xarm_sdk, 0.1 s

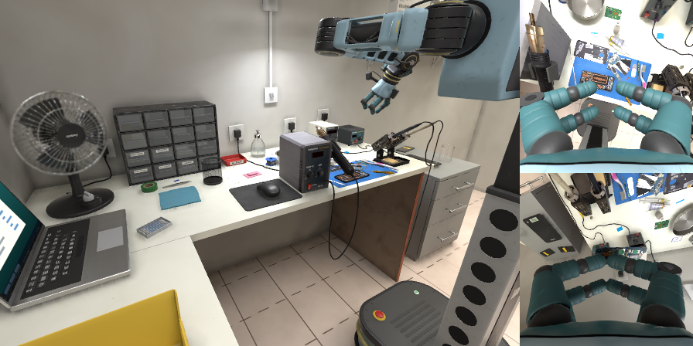R 478 -179 1135, 35 -11 -93, 29 96 -1, 0, tips 19 -8 109, 19 9 109, -19 7 109, -19 -7 108. L 404 29 1023, 44 9 -89, 22 -97 1, 20, tips 19 18 109, 19 -18 109, -19 -18 109, -19 18 109. Base. Camera -323 902 1214, 82 -43 -39, -47 -88 -2
right.set_servo_cartesian([477.6, -178.9, 1134.7, -179.6, 21.7, 163.5])
right.set_gripper_position(3)
right.move_thumb(18.6, -8.0, 109.0)
right.move_index(18.6, 8.6, 109.2)
right.move_middle(-18.6, 6.5, 108.6)
right.move_ring(-18.6, -6.8, 108.4)
left.set_servo_cartesian([404.2, 28.6, 1023.2, 179.0, -26.6, 13.3])
left.set_gripper_position(153)
left.move_thumb(18.6, 17.9, 109.5)
left.move_index(18.6, -18.4, 109.1)
left.move_middle(-18.6, -17.9, 109.1)
left.move_ring(-18.6, 17.8, 108.7)
base.move(0.0, 0.0, 0.0)

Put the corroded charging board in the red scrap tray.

right.set_servo_cartesian([476.3, -175.1, 1128.8, -179.4, 19.2, 168.5])
right.set_gripper_position(0)
right.move_thumb(18.6, -6.4, 107.9)
right.move_index(18.6, 6.5, 107.6)
right.move_middle(-18.6, 4.9, 107.7)
right.move_ring(-18.6, -5.1, 107.5)
left.set_servo_cartesian([440.0, 69.6, 1066.5, 179.1, -31.6, 3.5])
left.move_index(18.6, -18.5, 109.0)
left.move_middle(-18.6, -17.9, 109.0)
left.move_ring(-18.6, 17.9, 108.7)
base.move(0.2, 0.1, 0.0)
